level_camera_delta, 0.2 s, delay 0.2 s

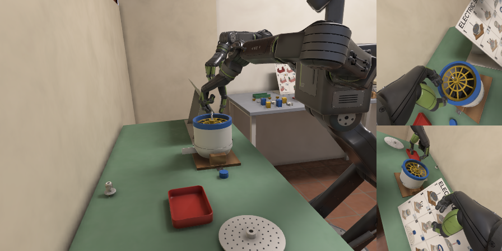R 127 186 1247, 0 100 -1, -74 -1 -67, 32, tips 15 23 124, 23 70 125, 6 70 125, -10 40 66, -22 39 59. L 80 239 909, 0 100 0, 89 1 -46, 34, tips 15 -22 125, 23 -72 125, 6 -71 125, -10 -40 66, -21 -39 59. Base. Camera 457, -2 31 95, 100 7 0

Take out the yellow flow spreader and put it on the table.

R500500501500500500501t500500500i500500500m500500500r500500500l500500499 L495503550500500500500t500500500i500500500m500499500r500500500l500500500 B500500500
